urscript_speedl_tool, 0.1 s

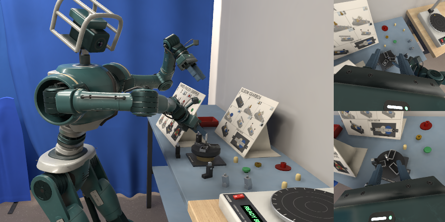R 155 433 1442, 62 64 46, 60 0 -80, 40. L 155 208 1530, 63 71 -31, -44 -1 -90, 50. Base. Camera 580, 1 23 97, 100 -3 0

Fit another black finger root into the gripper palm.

speedl(in_tool([-0.113, 0.194, -0.084, -0.18, -0.25, 0.14]), a=5) # right
rq_move(148) # right
speedl(in_tool([0.000, 0.000, 0.000, 0.00, 0.00, 0.00]), a=5) # left
rq_move(139) # left
set_base([0.000, 0.000, 0.00])
